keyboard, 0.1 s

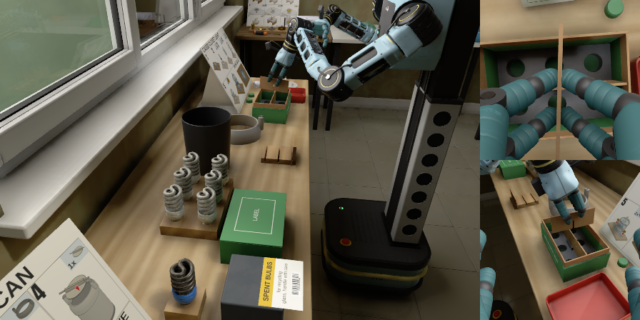R 296 354 1611, -53 30 -79, -83 0 56, 112, tips 19 -66 131, 19 66 131, -19 66 131, -19 -66 131. L 135 474 1431, -37 92 11, 29 0 96, 0, tips 19 6 130, 19 -7 130, -19 -7 130, -19 6 131. Base. Camera 1373, 0 51 86, 100 0 0

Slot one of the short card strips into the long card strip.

L> f1 w3 q1
